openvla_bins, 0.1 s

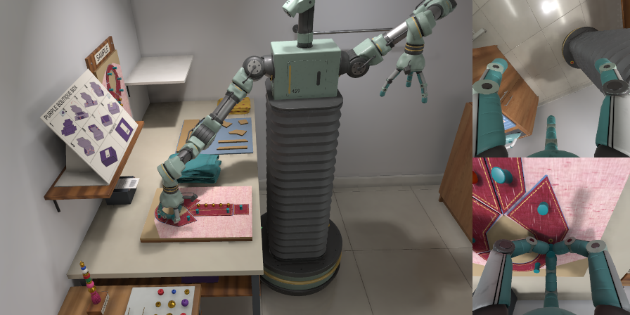R -256 249 1526, -3 84 55, -51 46 -73, 7, tips 0 -12 131, 9 6 131, -10 6 130. L 626 -243 1392, 5 83 55, -100 5 2, 142, tips 0 82 147, 71 -41 147, -71 -41 147. Base. Camera 1073, -5 -84 -55

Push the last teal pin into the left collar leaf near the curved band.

129 129 128 128 128 128 0 128 128 128 128 128 128 128 128 128 128 128 128 128 128 128 255 128 128 128 128 128 128 128 128 128 128 128 128
